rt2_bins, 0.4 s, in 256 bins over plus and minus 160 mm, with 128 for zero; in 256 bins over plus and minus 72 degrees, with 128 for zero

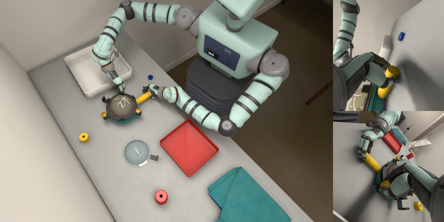R 499 -316 88, 0 0 -100, 19 98 0, 18, tips 15 24 104, 18 54 105, 3 54 105. L 405 -215 21, 36 -38 -85, 17 92 -34, 25, tips 12 -19 104, 18 -57 105, 2 -58 105. Base. Camera 810 274 979, -36 -32 -88, -67 74 1

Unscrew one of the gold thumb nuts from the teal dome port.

0 128 128 129 128 128 158 246 128 128 128 128 128 128 128 128 128 128 128 128 128 128 128 222 128 128 128 128 128 128 128 128 128 128 128 128
